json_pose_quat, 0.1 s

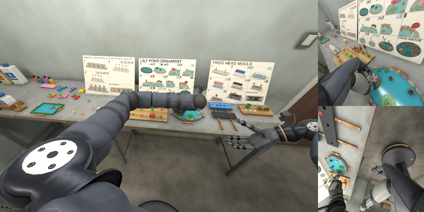R 557 -62 129, -21 98 -4, -9 -6 -99, 96, tips 15 -12 123, 21 106 124, 4 106 125, -13 107 122, -28 104 102. L 618 226 50, 35 0 -94, -1 -100 -1, 12, tips 16 -29 124, 15 -67 125, 6 -44 67, -10 -42 59, -22 -40 54. Base. Head 35 42. Camera 118 48 547, 61 43 -67, 57 -82 0
{"right": {"position": [0.557, -0.062, 0.129], "rotation": [0.685, -0.720, -0.040, 0.108], "gripper": 0.096, "thumb": [0.015, -0.012, 0.123], "index": [0.021, 0.106, 0.124], "middle": [0.004, 0.106, 0.125], "ring": [-0.013, 0.107, 0.122], "little": [-0.028, 0.104, 0.102]}, "left": {"position": [0.618, 0.226, 0.050], "rotation": [0.002, -0.984, 0.004, -0.179], "gripper": 0.012, "thumb": [0.016, -0.029, 0.124], "index": [0.015, -0.067, 0.125], "middle": [0.006, -0.044, 0.067], "ring": [-0.010, -0.042, 0.059], "little": [-0.022, -0.040, 0.054]}, "base": [0.000, 0.000, 0.000], "head": [0.611, 0.734]}

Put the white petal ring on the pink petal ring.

{"left": {"position": [0.618, 0.226, 0.049], "gripper": 0.000, "thumb": [0.016, -0.032, 0.123], "index": [0.015, -0.064, 0.124], "ring": [-0.010, -0.042, 0.060], "little": [-0.021, -0.040, 0.055]}}
